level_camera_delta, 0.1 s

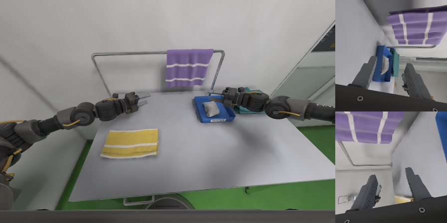R 243 399 495, -79 26 55, 38 92 12, 51. L -116 402 468, 70 26 67, 39 -92 -5, 51. Base. Head 0 47. Camera 1403, 0 73 68, 100 0 0

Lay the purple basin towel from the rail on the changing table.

R513502518516498489500 L509502518515502513500 B500500500 E499500
